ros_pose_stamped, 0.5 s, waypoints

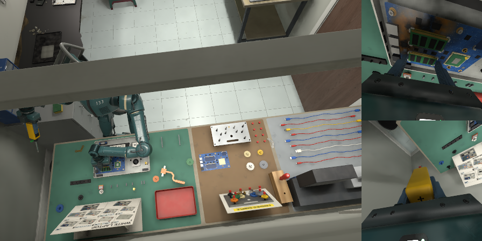R 336 -289 350, 58 -8 -81, 14 99 0, 42. L 436 67 32, 33 9 -94, -27 96 -1, 71. Base. Camera 650 662 1529, -39 -10 -92, -16 99 -3
right_pose: {position: {x: 0.3361, y: -0.2888, z: 0.3502}, orientation: {x: 0.068, y: 0.950, z: -0.021, w: 0.305}}
right_gripper: {position: 0.0418}
left_pose: {position: {x: 0.4363, y: 0.0671, z: 0.0315}, orientation: {x: -0.135, y: 0.976, z: 0.021, w: 0.171}}
left_gripper: {position: 0.0709}
base: {forward: 0.0000, left: 0.0000, turn_left: 0.000}

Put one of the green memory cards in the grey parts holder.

right_pose: {position: {x: 0.3360, y: -0.2887, z: 0.3512}, orientation: {x: 0.068, y: 0.949, z: -0.021, w: 0.306}}
right_gripper: {position: 0.0320}
left_pose: {position: {x: 0.4364, y: 0.0670, z: 0.0330}, orientation: {x: -0.135, y: 0.976, z: 0.021, w: 0.171}}
left_gripper: {position: 0.0622}
base: {forward: 0.0000, left: 0.0001, turn_left: 0.000}
